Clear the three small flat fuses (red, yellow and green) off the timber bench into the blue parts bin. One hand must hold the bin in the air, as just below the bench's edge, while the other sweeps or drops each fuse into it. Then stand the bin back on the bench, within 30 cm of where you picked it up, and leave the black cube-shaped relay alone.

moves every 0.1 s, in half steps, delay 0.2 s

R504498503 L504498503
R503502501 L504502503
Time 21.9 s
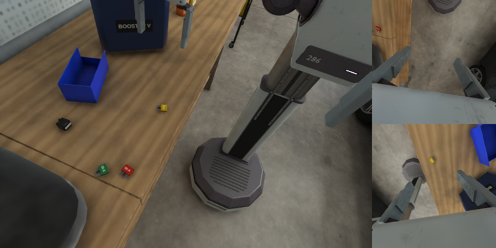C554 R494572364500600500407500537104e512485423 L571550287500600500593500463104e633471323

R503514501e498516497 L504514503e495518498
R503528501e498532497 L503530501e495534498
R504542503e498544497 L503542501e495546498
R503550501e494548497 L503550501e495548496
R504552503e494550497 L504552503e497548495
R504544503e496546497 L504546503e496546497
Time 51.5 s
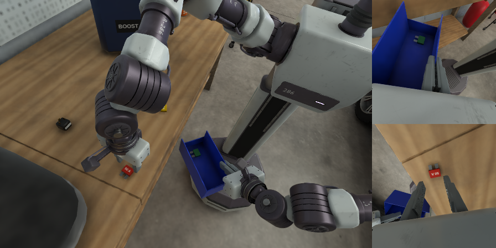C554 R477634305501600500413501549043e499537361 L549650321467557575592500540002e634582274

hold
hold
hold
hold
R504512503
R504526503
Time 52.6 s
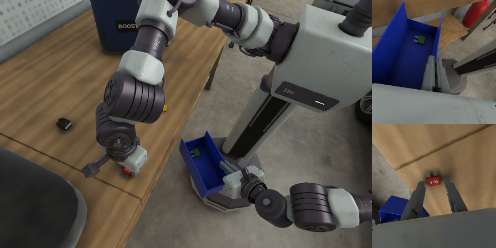C554 R477642305500600500413500550043e497542359 L549650321467557575592500540002e634582274

hold
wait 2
R504500503500500500490
R504500503500500500490
R504500503500500500490
R504498503500500500463
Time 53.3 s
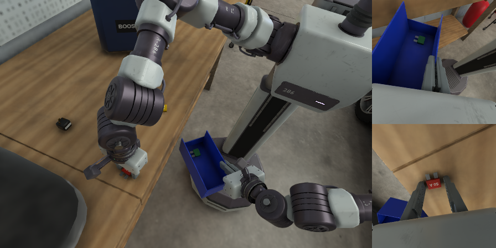C554 R476643305500600500413500550043e497543358 L549650321467557575592500540002e634582274

hold
hold
hold
hold
R503488501
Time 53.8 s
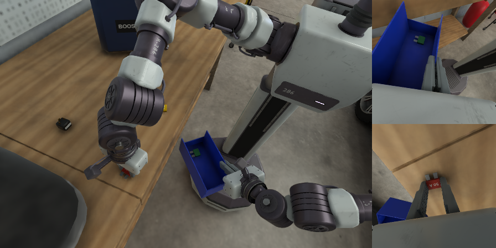C554 R477644305500600500413500550028e497543358 L549650321467557575592500540002e634582274

R504470503500498500500
R509452509500492500500
R522440520500484500500
R544442537500476500500
R570458559500466500500
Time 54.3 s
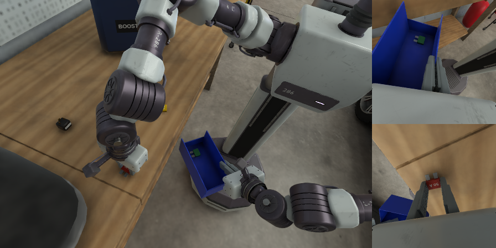C554 R477639305500600500412500548027e498540360 L548650321467557575592500540002e634582274

R593476567500456500500
R606490567502452499500
R618496555502448499500
R625498540502446499500
R630500528502446499500e513486482
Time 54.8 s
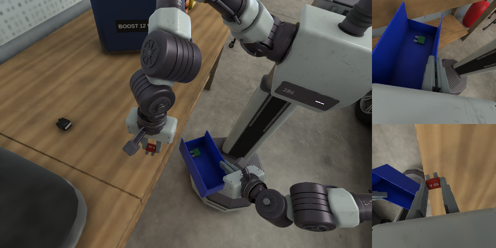C554 R495630318500600499402500518027e498530375 L549650322467557575592500540002e634582274

R633506520502448499500e511500462
R619528516502452499500e510512444
R588562510502460499500e507528427
R556584505499472498500
R527590503499486498500
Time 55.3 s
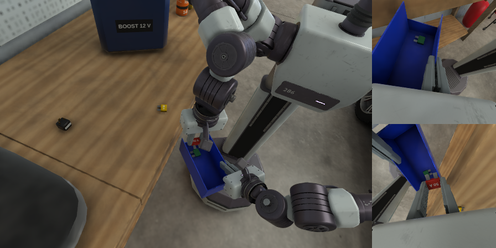C554 R526632325499600500404499472027e501527371 L549650321467557575592500540002e634582274

R508584502
R504572503
R504558503
R503544501
R503528501
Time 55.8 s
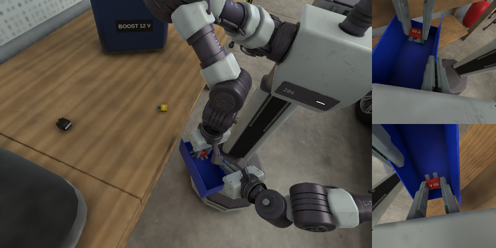C554 R533653326500600500408500460027e500540356 L548650321467558575592500540002e634582274

R503512501
hold
hold
R503498501500498500518
R503498501
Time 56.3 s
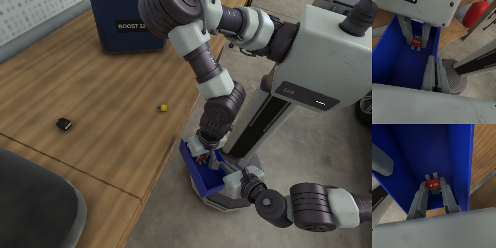C554 R533660326500600500408500460027e499545352 L549650321467557575592500540002e634582274

R503498501500500500500
hold
hold
hold
R503496501
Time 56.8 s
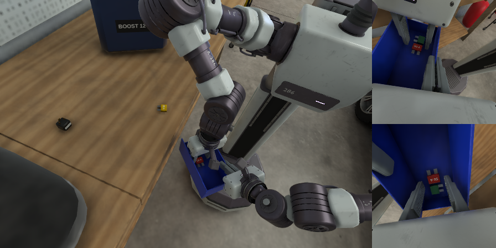C554 R533660326500600500409500460046e499545352 L549650321467557575592500540002e634582274

R503478501
R504458503
R503436501
R502424503e504454539
R498408505500504500500
R492400514500508500500e499452567
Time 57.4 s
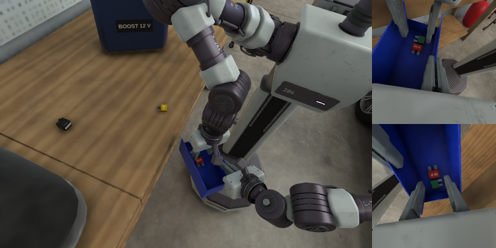C554 R533653326500600500409500460046e500539356 L549650321467557575592500540002e634582274

R469416538501514502500e481472589
R444440563500518500500
R427470582502520499500
R421490588502522499500
R422500585503522501500e468544614
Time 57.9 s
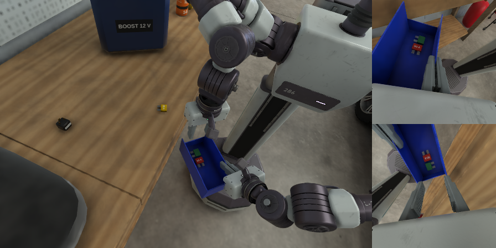C554 R527632332500600499405500468046e497530378 L549650321467557575592500540002e634582274

R426502580501520502500e485534605
R435502573501518502500e499520592
R445502565501514502500e506514577
R450504558501512502500e508512564
R457508549501510502500e508506548
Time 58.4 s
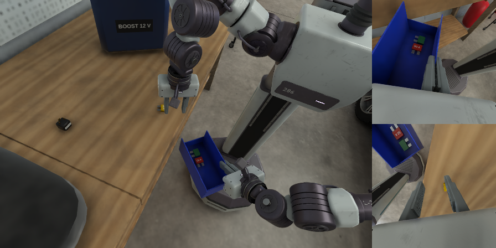C554 R506631355501600499401501486046e491539408 L549650321467557575592500540002e634582274

R467514539e509498529
R477516529502504503500e509492511
R490510515e505492502
Re501494497
R504498503500500500500
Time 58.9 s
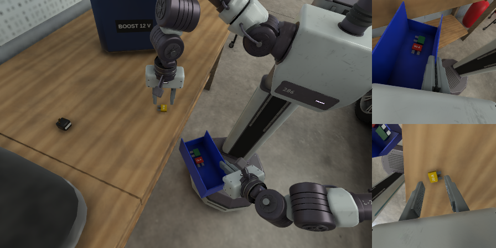C554 R497634364500600500400500493046e493540420 L548650321467557575592500540002e634582274

hold
hold
R501512502500500500503
R501526502
R501536502
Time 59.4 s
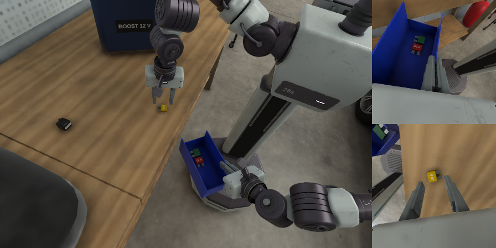C554 R497634365500600500400500493046e494540421 L549650321467557575592500540002e634582274

R501534502
R504528503
R504518503
R504508503
hold
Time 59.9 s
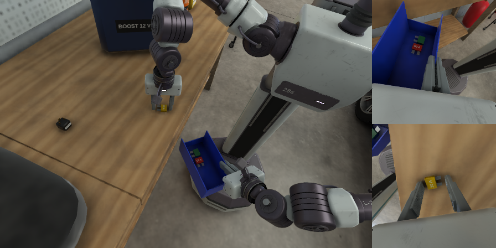C554 R497643365500600500400500493049e491545419 L548650321467557575592500540002e634582274

hold
hold
R503502501500502500460
R503502501500502500490
R503502501500500500490
R503500501500500500460
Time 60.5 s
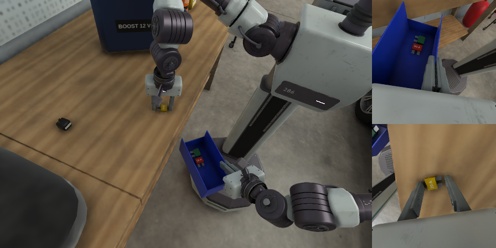C554 R497643365500600500400500493048e490546419 L549650321467557575592500540002e634582274

R504498503500500500462
hold
hold
hold
R503488501500498500500
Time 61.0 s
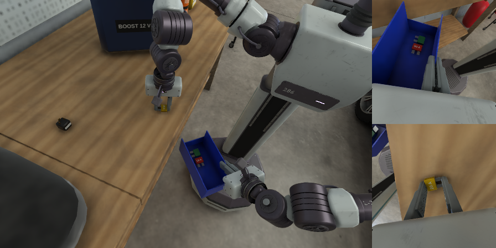C554 R497644365500600500400500493033e490546419 L549650321467557575592500540002e634582274

R503470501498496501500
R509452492498490501500
R520438482497480499500
R537444463495468498500
R553462443492458498500
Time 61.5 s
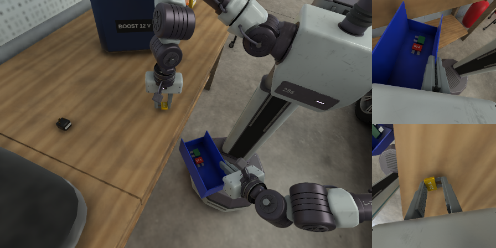C554 R497639364500600499401500490033e492543420 L548650321467557575592500540002e634582274

R563480428492452498500
R567492423491448496500
R570496424491446496500
R568496430490446494500
R568496430490446494500
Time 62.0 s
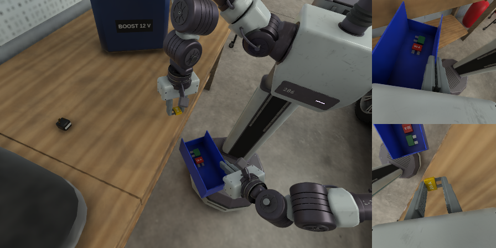C554 R509630349502600494411499455033e495532407 L549650321467557575592500540002e634582274

R568496430489448492500
R571498426491446491500
R572502423492446491500
R566522429493448492500e508516404
R556554441493452492500e495546404
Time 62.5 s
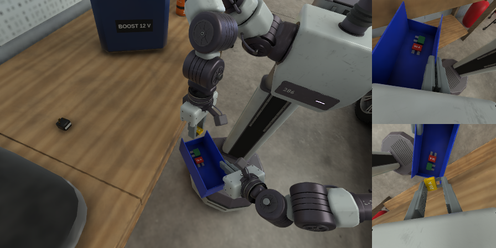C554 R526630331511599490442499418033e498526387 L549650321467558575592500540002e634582274

R539578462496464493500e486562418
R517586486497482495500
R505582497497494499500
R501574502
R501558502
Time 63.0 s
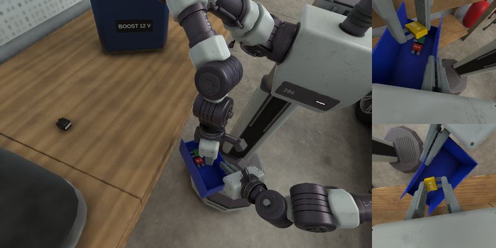C554 R538644318521598493474499403033e497536366 L549650321467557575592500540002e634582274

R501544502
R501530502
hold
hold
hold
